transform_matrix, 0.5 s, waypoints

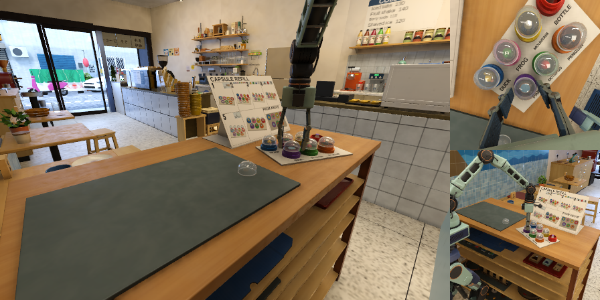R 471 -311 54, 0 -1 -100, -85 -53 1, 61. Base. Camera 135 304 272, 69 -63 -35, -67 -74 1
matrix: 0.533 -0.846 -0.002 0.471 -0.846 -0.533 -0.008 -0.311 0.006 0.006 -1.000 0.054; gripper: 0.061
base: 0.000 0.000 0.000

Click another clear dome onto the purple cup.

matrix: 0.532 -0.847 0.006 0.471 -0.847 -0.532 0.000 -0.311 0.003 -0.005 -1.000 0.060; gripper: 0.051
